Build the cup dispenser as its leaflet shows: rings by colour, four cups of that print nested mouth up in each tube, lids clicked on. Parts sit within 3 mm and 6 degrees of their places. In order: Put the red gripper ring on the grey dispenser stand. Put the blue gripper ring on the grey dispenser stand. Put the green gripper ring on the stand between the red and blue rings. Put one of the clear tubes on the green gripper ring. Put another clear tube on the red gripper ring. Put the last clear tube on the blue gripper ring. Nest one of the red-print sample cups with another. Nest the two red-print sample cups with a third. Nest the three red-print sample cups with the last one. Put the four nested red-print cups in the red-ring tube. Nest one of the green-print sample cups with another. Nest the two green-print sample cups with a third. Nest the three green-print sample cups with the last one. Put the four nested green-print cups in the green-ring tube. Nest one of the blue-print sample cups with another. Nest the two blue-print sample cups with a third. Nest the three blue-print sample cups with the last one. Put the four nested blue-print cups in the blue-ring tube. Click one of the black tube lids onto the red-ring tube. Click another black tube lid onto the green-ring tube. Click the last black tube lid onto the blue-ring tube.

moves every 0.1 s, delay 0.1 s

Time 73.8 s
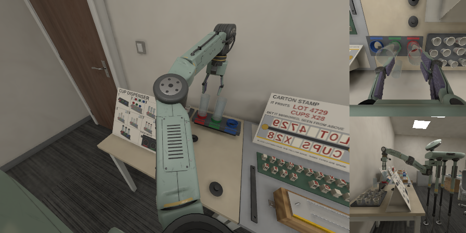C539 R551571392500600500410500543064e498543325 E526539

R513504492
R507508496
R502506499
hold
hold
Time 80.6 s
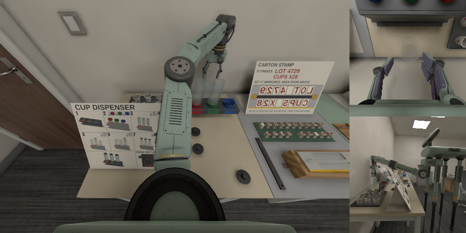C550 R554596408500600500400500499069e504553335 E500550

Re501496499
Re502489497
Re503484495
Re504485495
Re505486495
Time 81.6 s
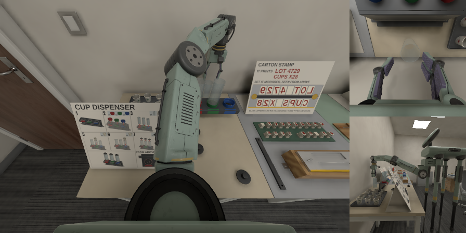C550 R554596408500600500400500499069e508542331 E500550

hold
hold
hold
hold
hold
R497506496
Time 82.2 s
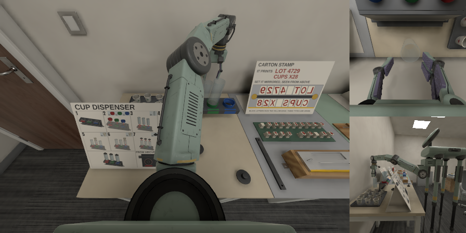C550 R554596408500600500400500499069e510539329 E500550

R494512493
R494518494e481502502
R497523496e482510506
R498526498e486513507
R500522499e490513506
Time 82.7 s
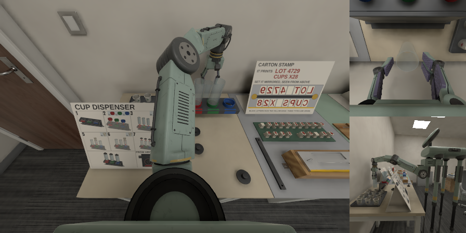C550 R552605405500600500400500499069e503539330 E500550

R500515499e493512506
R500510500
R500505500
hold
hold
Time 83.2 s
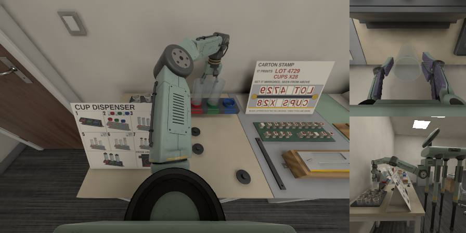C550 R552611405500600500400500499069e500544332 E500550

R500500501500500500477
hold
R500500500
hold
hold
hold
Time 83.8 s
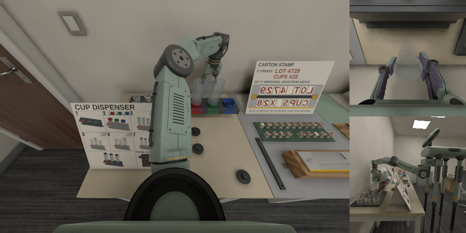C550 R552611405500600500400500499053e500544332 E500550

hold
R500500500500500500492
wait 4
R502489497e498499499
R504477493e496497499
R508466485e493494498
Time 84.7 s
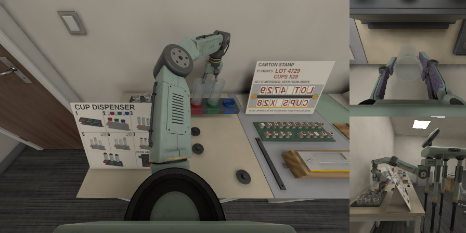C550 R553608404500600500400500500053e499544332 E500550

R512460479e493494497
R515456475e495494497
R515457474e498494497
R516457472e501490495
R517460471
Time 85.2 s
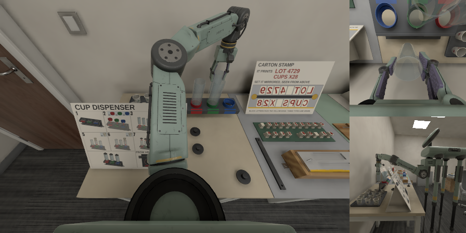C550 R560586392500600501400500499053e496541330 E500550

R517466471
R517472471e504493496
R518484469
R519497467
R517509471
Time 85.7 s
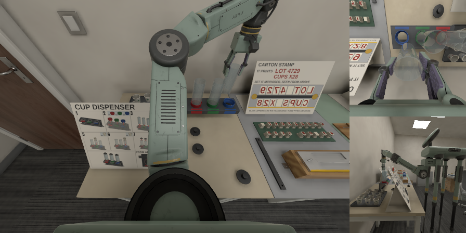C550 R570571376500600500400500499053e498535327 E500550

R512518479e495514507
R508519487e496517509
R504514493
R502507497
hold
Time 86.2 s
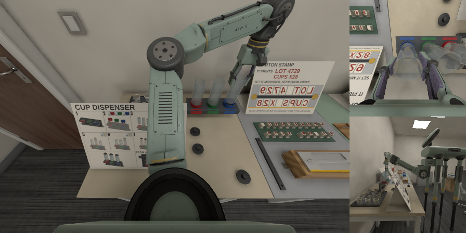C550 R575579367500600500400500499053e496539329 E500550

R500500500
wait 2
R500501500
R500503501
R500504501
R500504501
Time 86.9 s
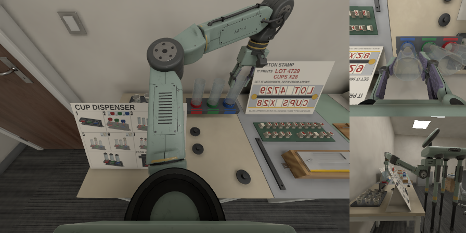C550 R575580367500600500400500499053e496540330 E500550

R499504500
R499505500
R500505500
R500505500
R500505500
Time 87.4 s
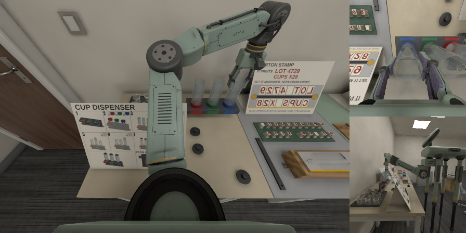C550 R575582368500600500400500499053e495541330 E500550

R500505500
R500503500
R500501500
hold
hold
R500500500500500500511
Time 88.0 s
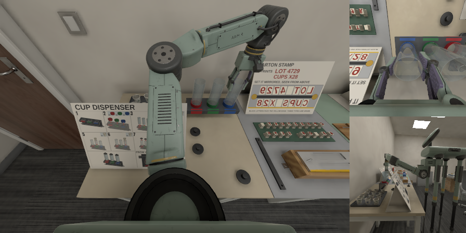C550 R575584368500600500400500499053e495542331 E500550

hold
hold
hold
hold
hold
Re500492496
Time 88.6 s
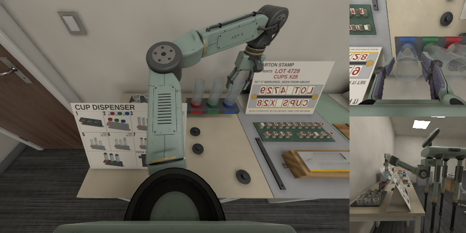C550 R575584367500600500400500499064e495542331 E500550

Re500481491
R500500500e501475488
Re503473486
Re504477487
hold
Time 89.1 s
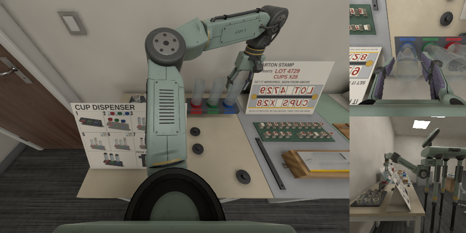C550 R575585368500600500400500499064e495532326 E500550

Re501494496
hold
hold
hold
R500499500
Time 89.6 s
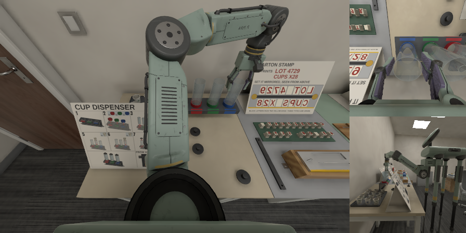C550 R575584368500600500400500499064e496529323 E500550

R500492500e500504502
R500484500e500506504
R500479500e501507505
R499477500500500500460e502506504
R496477502500500500460e501506503
